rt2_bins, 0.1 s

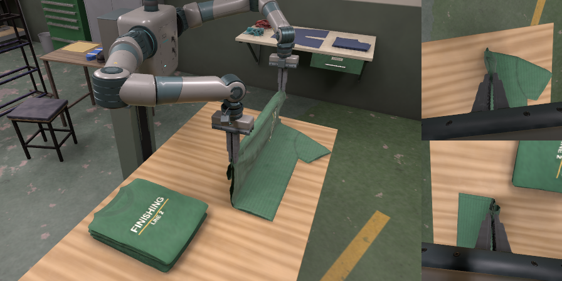R 559 -481 221, 8 -1 -100, -98 16 -8, 5. L 657 137 220, 8 -1 -100, 98 -16 8, 6. Base. Camera 720 -1303 872, -23 79 -57, 96 29 1

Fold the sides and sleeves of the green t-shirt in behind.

0 123 129 124 126 124 128 255 122 129 124 129 125 128 241 128 128 128
